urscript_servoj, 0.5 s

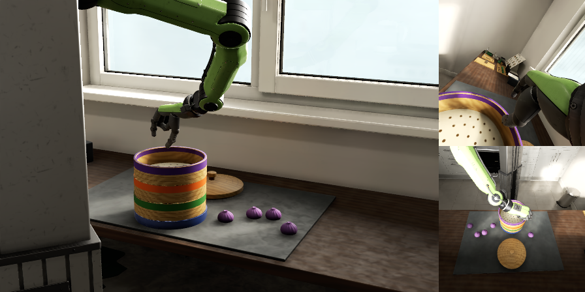R joints -44 72 88 27 60, 353 -435 209, 29 22 -93, 86 37 35, 30, tips 15 16 125, 15 78 125, 6 44 74, -10 40 66. Torso joints 912. Camera -1253 105 668, 88 -39 -28, -41 -91 1
servoj([-0.7622, 1.2489, 1.5360, 0.4659, 1.0402])
rq_move(175)
set_thumb([0.015, 0.016, 0.125])
set_index([0.015, 0.078, 0.125])
set_middle([0.006, 0.044, 0.074])
set_ring([-0.010, 0.040, 0.066])
set_torso([0.912])

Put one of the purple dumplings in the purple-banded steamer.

servoj([-0.7245, 1.2000, 1.9304, -0.3283, 0.9649])
rq_move(169)
set_thumb([0.015, 0.014, 0.124])
set_index([0.015, 0.079, 0.125])
set_middle([0.006, 0.043, 0.074])
